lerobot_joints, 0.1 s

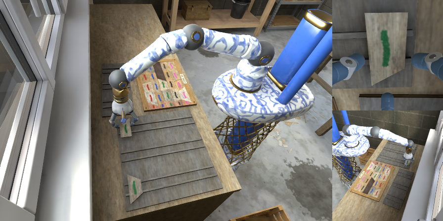R joints 10 72 34 51 -35 65 51, 682 44 38, -1 1 -100, 84 -54 -1, 64, tips 0 -40 147, 36 20 147, -34 19 147. Torso joints 577. Base. Camera 702 618 781, -23 -61 -76, -96 25 10
{"j1.pos": 9.9, "j2.pos": 72.5, "j3.pos": 34.0, "j4.pos": 51.2, "j5.pos": -35.5, "j6.pos": 65.1, "j7.pos": 51.3, "grip.pos": 45, "thumb_x.pos": 0.0, "thumb_y.pos": -39.9, "thumb_z.pos": 146.8, "index_x.pos": 35.6, "index_y.pos": 20.5, "index_z.pos": 146.7, "middle_x.pos": -34.0, "middle_y.pos": 19.4, "middle_z.pos": 147.0, "t1.pos": 577.5, "forward.pos": 0.0, "left.pos": 0.0, "turn_left.pos": 0.0}

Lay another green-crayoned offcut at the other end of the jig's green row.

{"j1.pos": 9.1, "j2.pos": 73.2, "j3.pos": 33.8, "j4.pos": 49.6, "j5.pos": -35.5, "j6.pos": 65.2, "j7.pos": 51.3, "grip.pos": 45, "thumb_x.pos": 0.0, "thumb_y.pos": -39.8, "thumb_z.pos": 146.9, "index_x.pos": 35.1, "index_y.pos": 20.5, "index_z.pos": 146.5, "middle_x.pos": -33.9, "middle_y.pos": 19.3, "middle_z.pos": 147.1, "t1.pos": 577.5, "forward.pos": 0.0, "left.pos": 0.0, "turn_left.pos": 0.0}
